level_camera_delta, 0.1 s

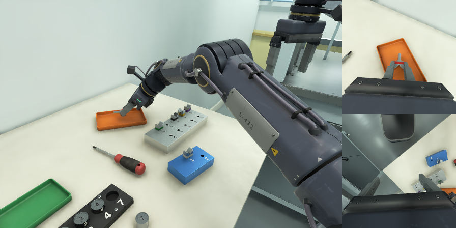R 316 167 546, 0 100 0, -93 0 -37, 110. L -155 396 692, -67 73 9, 14 0 99, 24. Camera 444, 2 50 86, 100 -4 0

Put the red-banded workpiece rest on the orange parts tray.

R500500500 L500504500500500500476
